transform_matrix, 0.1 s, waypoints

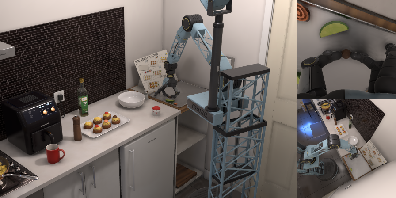R 729 17 11, 1 0 -100, 85 53 0, 24, tips 0 -26 158, 30 116 164, 0 21 160, -30 116 164. Camera -1778 1578 1354, 80 -43 -42, -48 -88 0
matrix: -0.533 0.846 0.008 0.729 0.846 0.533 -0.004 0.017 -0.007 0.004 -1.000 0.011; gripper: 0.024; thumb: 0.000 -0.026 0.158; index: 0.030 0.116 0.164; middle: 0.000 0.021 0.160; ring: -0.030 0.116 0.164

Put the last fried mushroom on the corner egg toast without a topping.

matrix: -0.542 0.840 0.006 0.729 0.840 0.542 -0.003 0.017 -0.006 0.004 -1.000 0.013; gripper: 0.009; thumb: 0.000 -0.023 0.157; index: 0.030 0.110 0.168; middle: 0.000 0.018 0.159; ring: -0.030 0.110 0.168
